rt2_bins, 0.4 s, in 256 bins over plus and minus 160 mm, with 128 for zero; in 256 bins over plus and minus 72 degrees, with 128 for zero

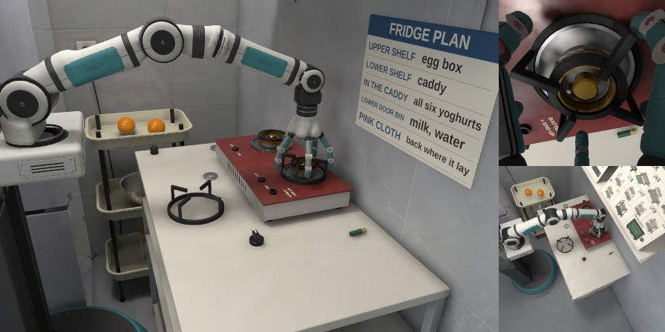R 778 -97 117, 0 0 -100, 33 -94 0, 144, tips 0 -80 147, 76 -25 147, 47 64 147, -47 65 147, -77 -25 147. Base. Camera 236 -1107 626, 31 85 -42, 94 -34 2

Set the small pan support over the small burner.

0 78 130 180 128 128 127 0 128 120 125 136 126 126 133 136 126 123 134 125 121 126 126 128 128 128
